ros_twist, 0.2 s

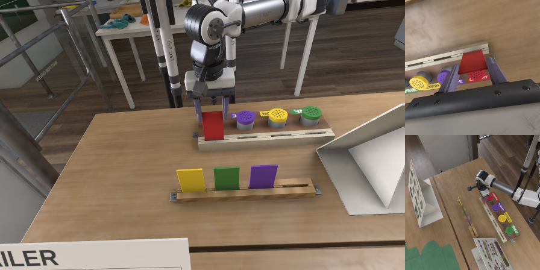R 666 -189 121, -1 0 -100, -38 -92 0, 55. Base. Camera 1087 -356 478, -70 22 -68, 38 92 -9

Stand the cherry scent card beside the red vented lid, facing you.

twist: {linear: {x: 0.000, y: 0.000, z: -0.021}, angular: {x: 0.00, y: 0.00, z: 0.00}}
gripper: {position: 0.040}
cmd_vel: {linear: {x: 0.000, y: 0.000}, angular: {z: 0.00}}
